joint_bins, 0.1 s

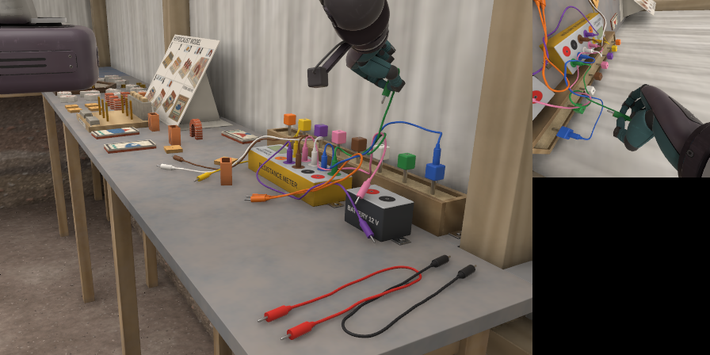R joints 8 56 -35 97 -74 -79 -22, 606 -153 231, 79 -6 -62, 10 99 3, 0, tips 18 36 106, 19 55 107, 7 45 63, -10 42 56, -22 42 51. Torso joints 868. Base. Camera 28 -824 352, 43 85 -31, 89 -45 1

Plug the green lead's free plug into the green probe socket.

131 141 136 118 142 125 113 2 128 128 128 128 128 128 128 128 128 128 128 128 128 128 128 128 128 128 128
